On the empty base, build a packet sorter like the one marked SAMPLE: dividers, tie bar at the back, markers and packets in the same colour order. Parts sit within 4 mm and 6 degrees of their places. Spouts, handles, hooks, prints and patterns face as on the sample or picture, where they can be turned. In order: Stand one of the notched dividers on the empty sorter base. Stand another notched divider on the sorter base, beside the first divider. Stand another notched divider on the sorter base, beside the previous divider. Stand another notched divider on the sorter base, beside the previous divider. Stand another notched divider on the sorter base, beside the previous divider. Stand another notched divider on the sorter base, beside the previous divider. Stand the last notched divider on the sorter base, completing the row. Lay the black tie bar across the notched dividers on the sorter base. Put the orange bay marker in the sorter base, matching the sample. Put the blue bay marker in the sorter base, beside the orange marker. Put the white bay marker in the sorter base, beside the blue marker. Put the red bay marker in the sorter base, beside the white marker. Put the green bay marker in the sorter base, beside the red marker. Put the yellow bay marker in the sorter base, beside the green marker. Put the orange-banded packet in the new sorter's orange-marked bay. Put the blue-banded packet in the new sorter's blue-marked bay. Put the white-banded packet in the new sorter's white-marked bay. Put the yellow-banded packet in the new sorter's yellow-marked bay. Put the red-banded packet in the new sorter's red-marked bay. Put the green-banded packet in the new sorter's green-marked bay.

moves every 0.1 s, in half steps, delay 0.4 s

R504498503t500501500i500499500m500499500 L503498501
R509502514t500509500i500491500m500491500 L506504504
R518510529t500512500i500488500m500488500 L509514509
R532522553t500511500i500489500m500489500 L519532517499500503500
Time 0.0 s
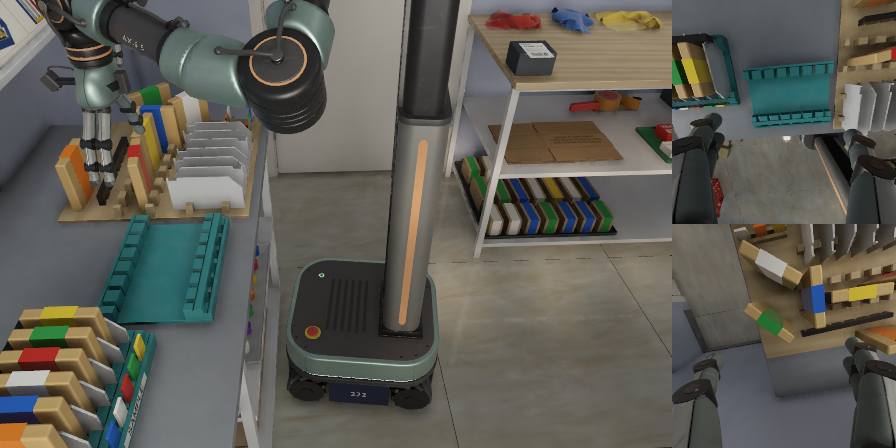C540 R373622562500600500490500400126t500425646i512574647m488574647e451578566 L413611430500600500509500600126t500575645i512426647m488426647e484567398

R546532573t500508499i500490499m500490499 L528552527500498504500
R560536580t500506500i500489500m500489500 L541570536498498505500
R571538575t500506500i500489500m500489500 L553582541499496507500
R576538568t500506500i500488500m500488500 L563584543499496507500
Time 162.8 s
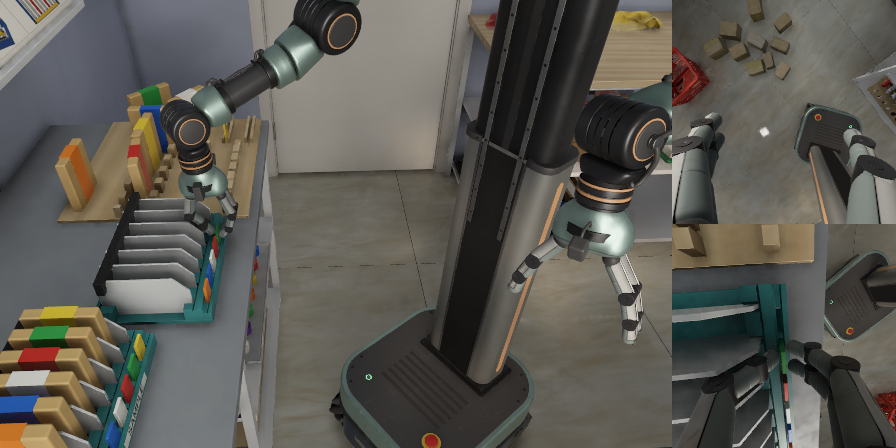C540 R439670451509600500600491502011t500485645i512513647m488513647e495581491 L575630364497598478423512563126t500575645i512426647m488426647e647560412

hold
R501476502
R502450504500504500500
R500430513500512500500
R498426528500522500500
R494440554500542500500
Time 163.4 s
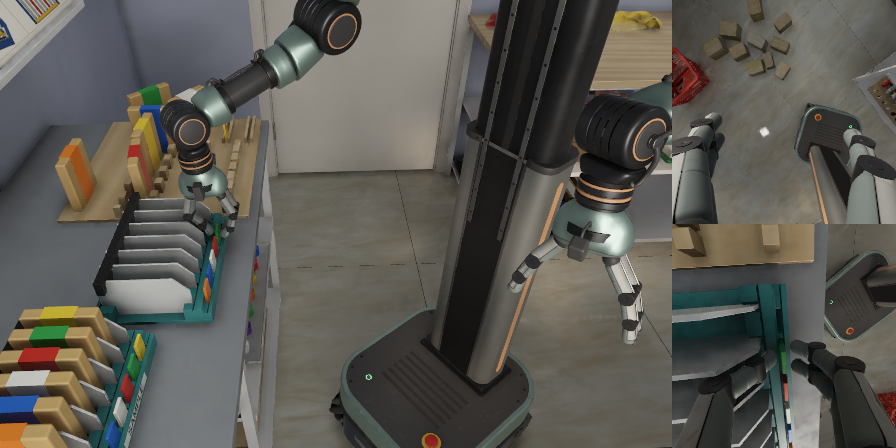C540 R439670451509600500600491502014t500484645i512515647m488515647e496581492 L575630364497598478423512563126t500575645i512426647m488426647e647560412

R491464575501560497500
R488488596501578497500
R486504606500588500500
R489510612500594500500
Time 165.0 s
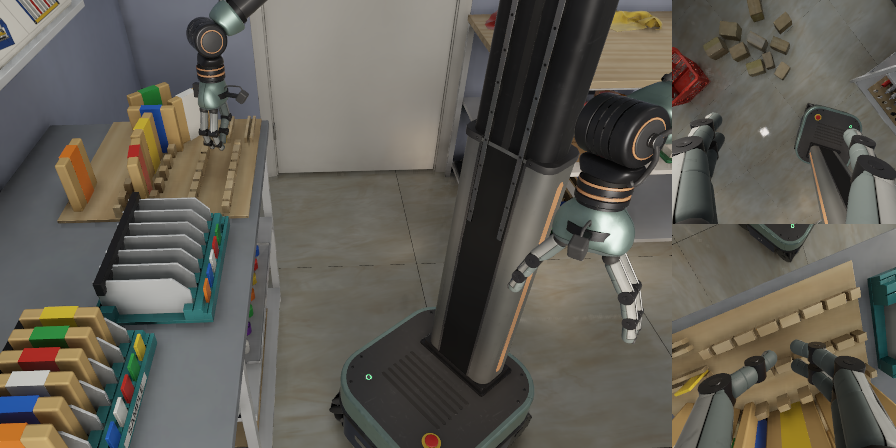C540 R431658520497600492457491410014t500484645i512515647m488515647e492553551 L576629365497598478423512563126t500575645i512426647m488426647e647560412

R490512596500582500500
R492518572500562500500
R496520542500538500500
R500514518503518501500
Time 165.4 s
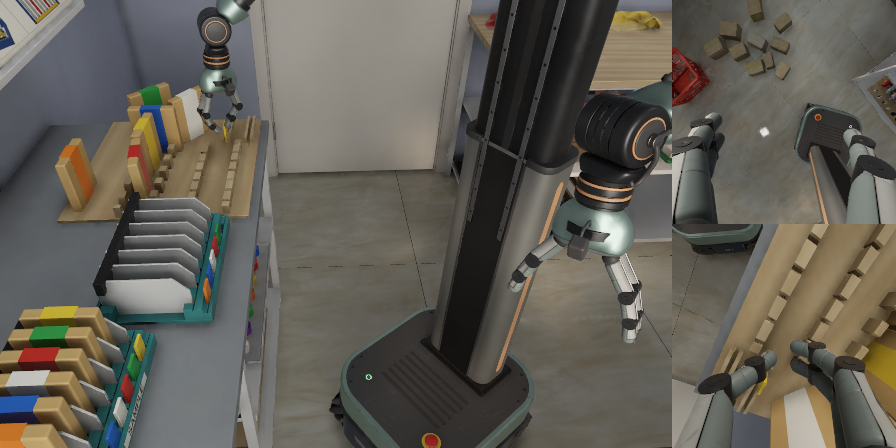C540 R428660543493600496410492457014t500484645i512515647m488515647e490549553 L576629365497598478423512563126t500575645i512426647m488426647e647560412

R500504504
hold
R501498497500500500500
hold
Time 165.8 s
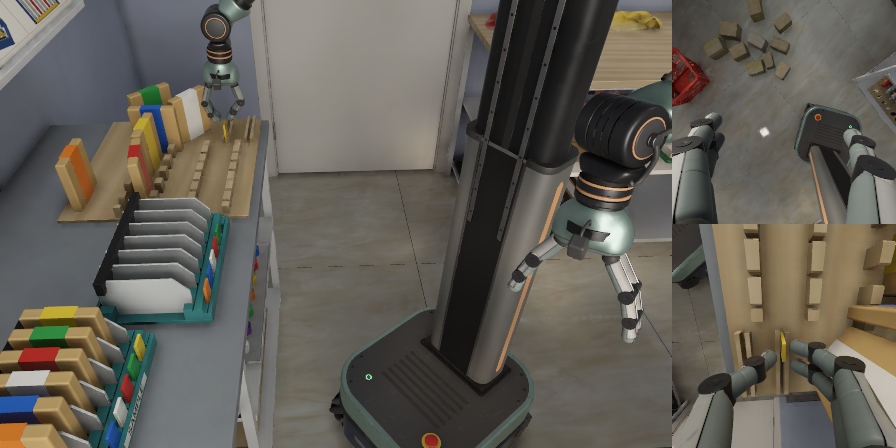C540 R426664557492600499400492495014t500484645i512515647m488515647e489552550 L575629365497597478423512563126t500575645i512426647m488426647e647560412

hold
hold
hold
hold
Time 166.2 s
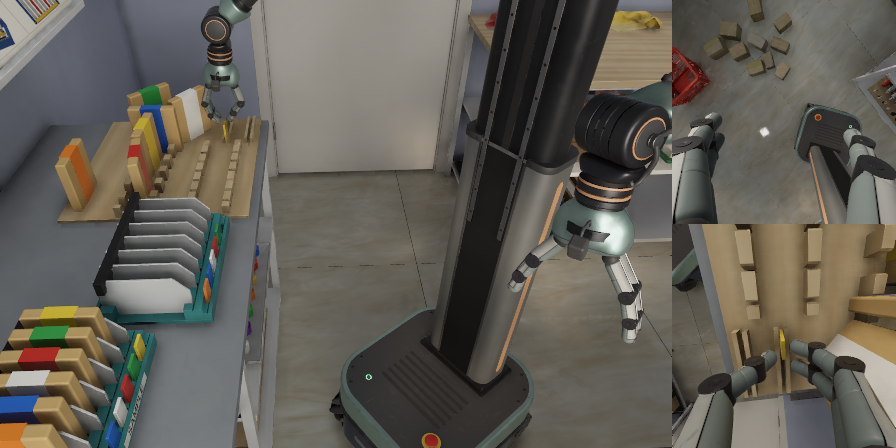C540 R426665557492600500400492496014t500484645i512515647m488515647e489552550 L576629365497598478423512563126t500575645i512426647m488426647e647560412

hold
R501498497
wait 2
R500508500
R499520498
R501524497
R501522497
R502512499
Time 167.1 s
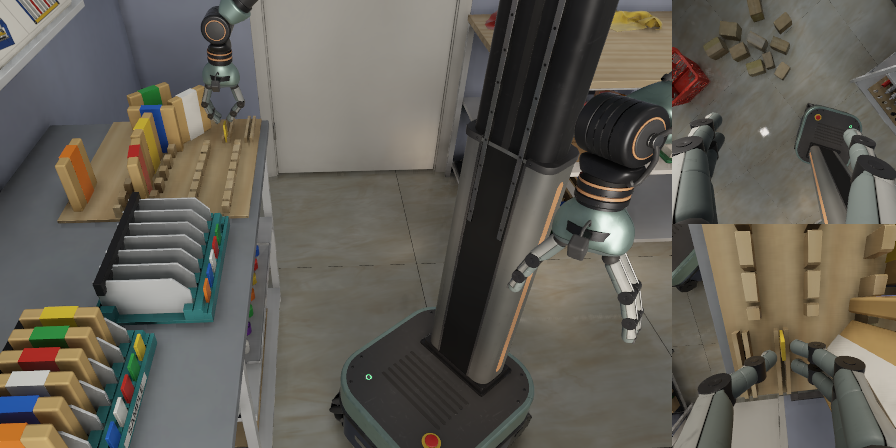C540 R426665557492600500400492496014t500484645i512515647m488515647e489553549 L575629365497598478423512563126t500575645i512426647m488426647e647560412

hold
R502498499
Rt500504500i500495500m500495500
Rt500505500i500494500
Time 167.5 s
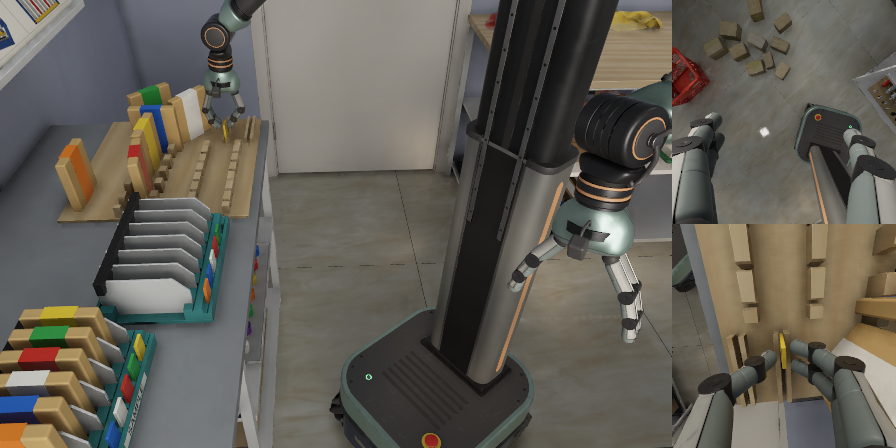C540 R426670556492600500400492496014t500484645i512515647m488515647e488558544 L575629365497598478423512563126t500575645i512426647m488426647e647560412

Ri500494500m500495500
Rt500505500i500494499m500494500
Rt500505500i500494499m500494500
Rt500501500i500499500m500497500
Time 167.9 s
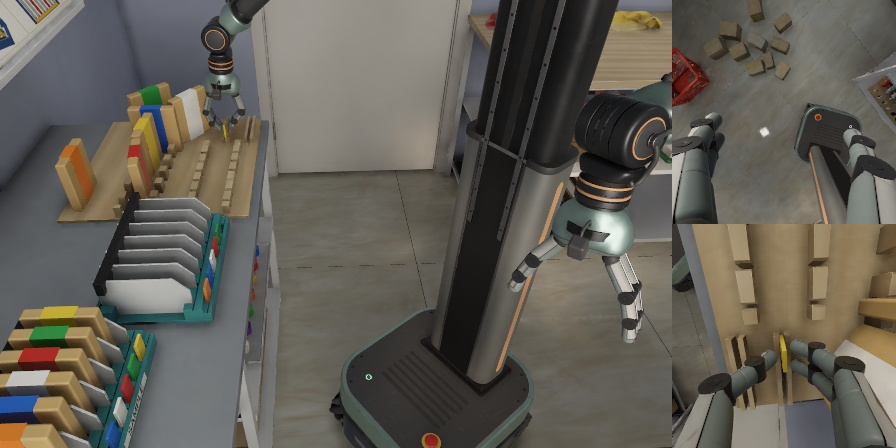C540 R426670556492600500400492496010t500486645i512513647m488513647e488558544 L576629365497598478423512563126t500575645i512426647m488426647e647560412

Rt500504498i500496498m500497498
Rt500508496i500493497m500494497
Rt500511495i500491496m500492496
hold
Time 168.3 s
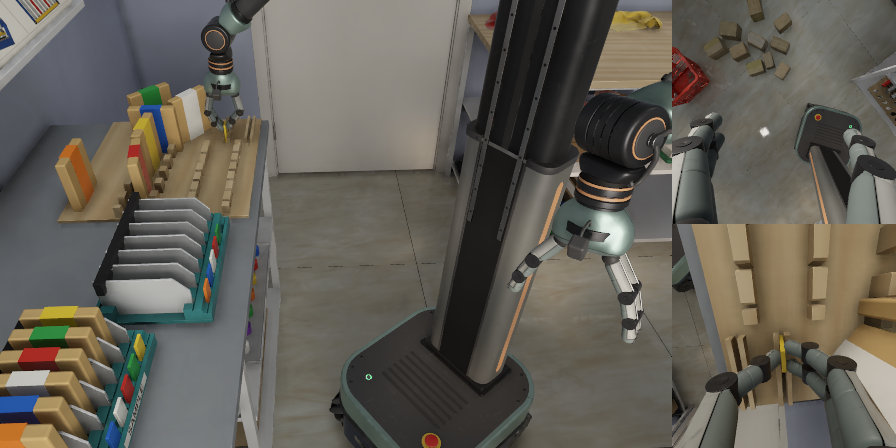C540 R426670556492600500400492496002t500489646i512508647m488508648e488557544 L575629365497598478423512563126t500575645i512426647m488426647e647560412

Rt500511495i500491496m500492496
hold
hold
R500476500
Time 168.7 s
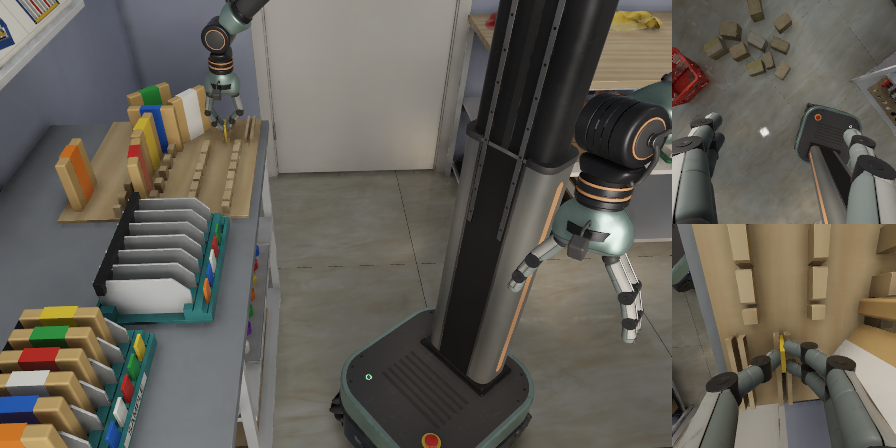C540 R426670556492600500400492496000t500490645i512507647m488508647e488558544 L575629365497598478423512563126t500575645i512426647m488426647e647560412

R500454496500494500500
R505438473500472500500
R510438442500448500500
R513446414500424500500
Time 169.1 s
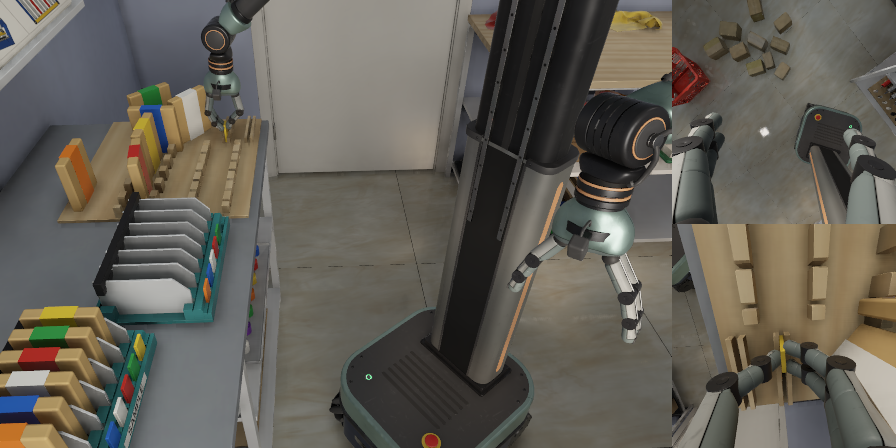C540 R426670556492600500400492496000t500490645i512507647m488508646e488556546 L575629365497598478423512563126t500575645i512426647m488426647e647560412

R515456400498408501500
R516466393497402499500
R515474391499400498500
R513482392500400500500
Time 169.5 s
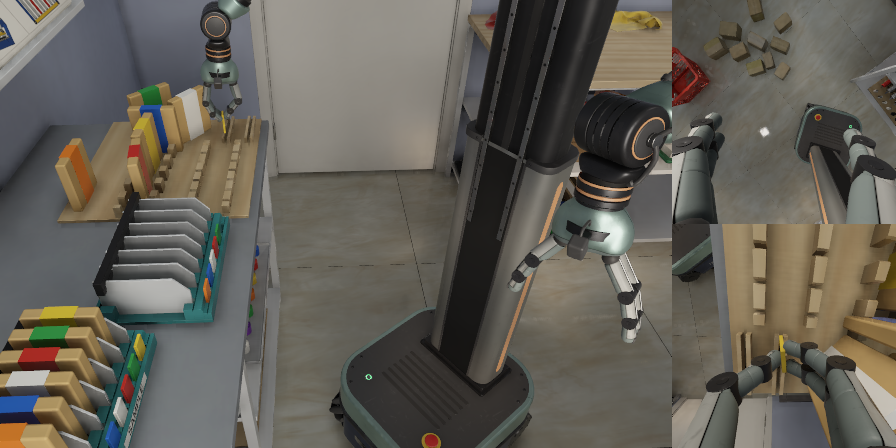C540 R427658549492600498405492471000t500490645i512507647m488508646e489544556 L576629365497597478423512563126t500575645i512426647m488426647e647560412

R514488394500400500500
R514492394498400501500
R514496389498400501500
R515498391500398500500
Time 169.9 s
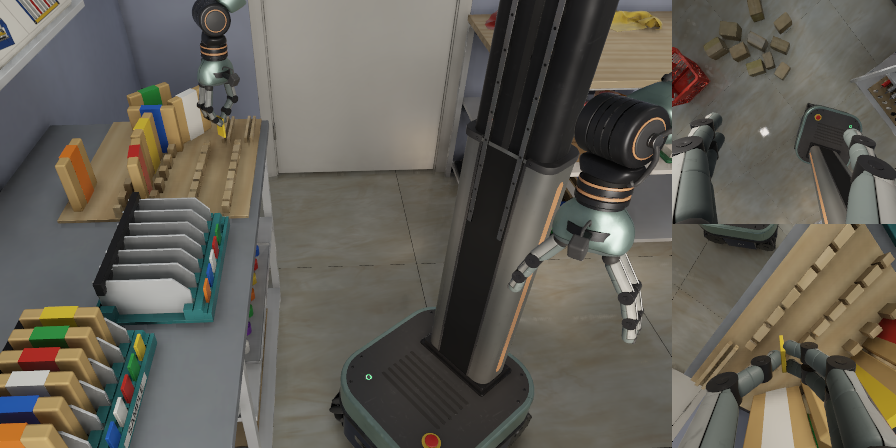C540 R430652524496600493454492412000t500490645i512507647m488508646e489545556 L575629365498598478423512563126t500575645i512426647m488426647e647560412

R514500389500398500500
R513504392500400500500
R513508392500400500500
R515510391500398500500
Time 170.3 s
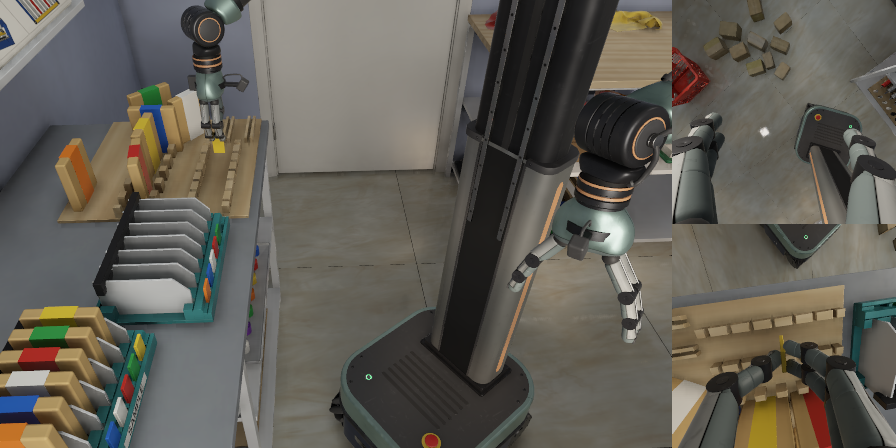C540 R433651505501600491514491401000t500490645i512507647m488508646e492558546 L576629365497597478423512563126t500575645i512426647m488426647e647560412

R515514396500402500500
R516520397500402500500
R515526405500410500500
R511530435501438502500
